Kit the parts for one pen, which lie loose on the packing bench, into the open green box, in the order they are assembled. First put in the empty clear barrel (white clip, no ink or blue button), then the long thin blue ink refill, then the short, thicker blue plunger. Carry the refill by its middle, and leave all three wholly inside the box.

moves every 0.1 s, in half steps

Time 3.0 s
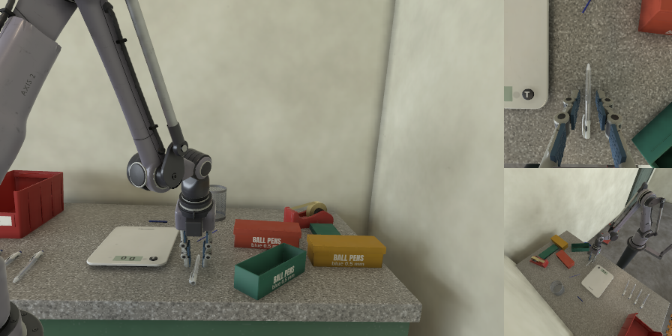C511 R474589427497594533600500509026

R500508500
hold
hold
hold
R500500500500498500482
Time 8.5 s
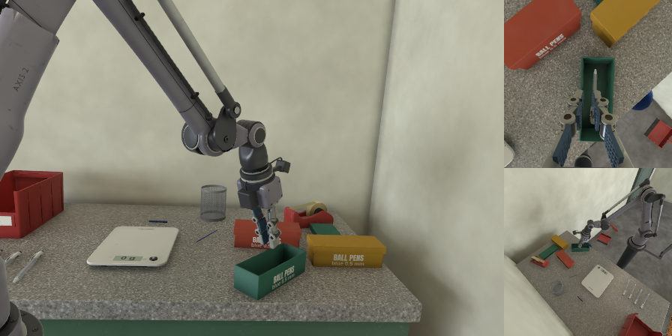C511 R512571425521594528578501437014

R427478563510490491517
R423490568512488489500
R423496568513488492509
R422498570513488494500
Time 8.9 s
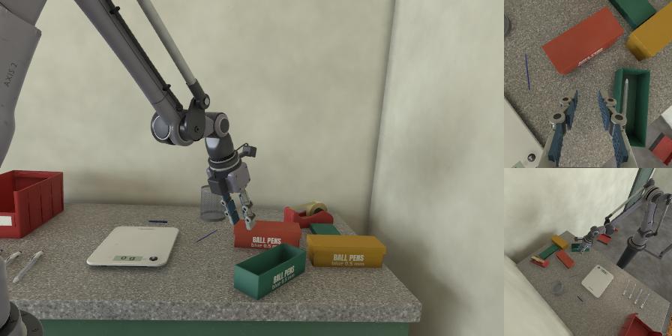C511 R495568439525590537583500444040

R422500570513488492500
R423502568513486492500
R425506569513486494500
R435516571513488494500
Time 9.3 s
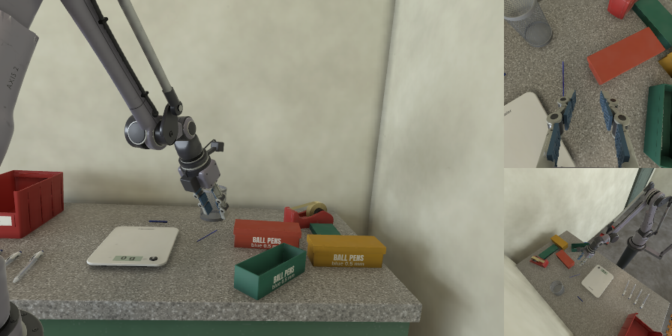C511 R479569454526584547588500452040

R446528568513490494500
R469536553510492497500
R489536532
R499522515502498501500
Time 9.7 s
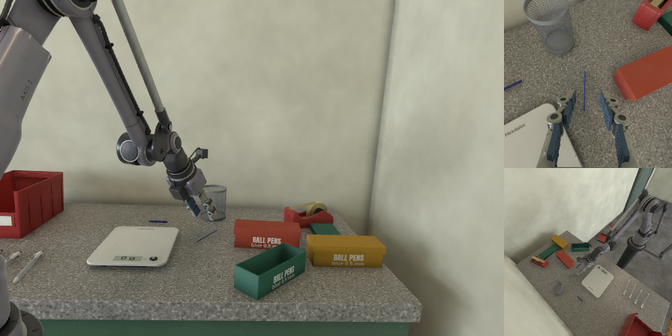C511 R471576466526580554590501457040

R501508504
hold
hold
R501514504500500500474
